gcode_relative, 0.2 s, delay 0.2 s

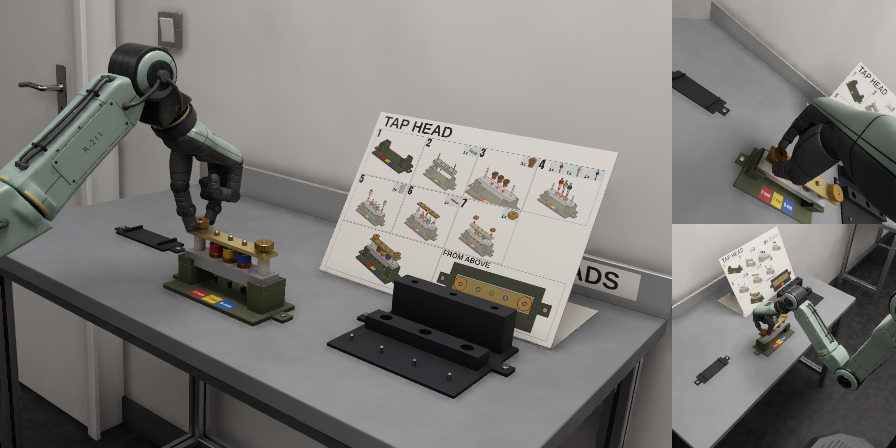R 580 58 115, 0 1 -100, 99 10 0, 12, tips 17 33 149, 22 74 150, 9 54 84, -14 50 74. Camera -70 -858 453, 69 66 -29, 71 -71 6

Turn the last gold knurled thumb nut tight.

G91 G1 X0.0 Y0.0 Z0.0 A0.0 B0.0 C0.0 S17.0
M100 (thumb) -4.9 -0.6 0.1
M100 (index) 4.4 0.8 0.2
